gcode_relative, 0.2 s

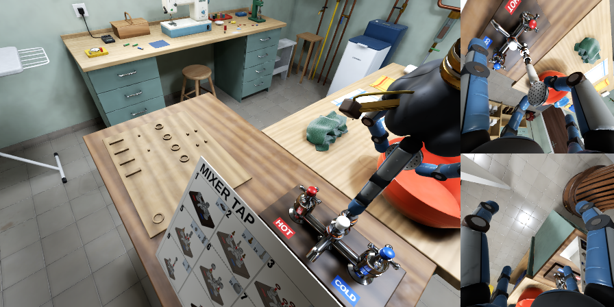R 558 -416 323, 0 0 -100, 0 100 0, 195, tips 0 -110 179, 109 0 179, 0 109 179, -109 0 179. L 829 150 311, 37 9 -92, -25 97 0, 46, tips 0 33 179, 129 0 171, 0 -33 178, -115 0 177. Base. Camera 439 43 569, 32 62 -71, 91 -41 4

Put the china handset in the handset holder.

T2 G91 G1 X-0.4 Y-0.1 Z-3.1 A0.0 B0.0 C0.0 S31.0
